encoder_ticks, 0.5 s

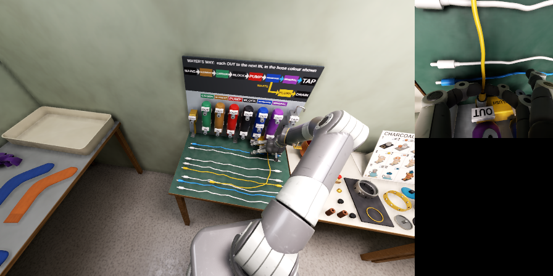R joints 52 64 21 86 -16 21 -110, 638 -350 807, 35 4 -94, 31 94 16, 3, tips 0 -16 157, 30 97 176, 0 10 159, -30 106 171. Torso joints 843. Base. Head -8 48. Camera 17 145 1711, 66 -9 -74, -14 -99 0
2638,2779,2292,3028,1863,2287,797,3,0,-16,157,30,97,176,0,10,159,-30,106,171,843,0,0,2048,1956,2594

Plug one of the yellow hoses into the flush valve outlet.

2635,2774,2284,3035,1859,2286,801,0,0,-11,155,30,95,177,0,5,157,-30,99,175,843,0,0,2049,1956,2594
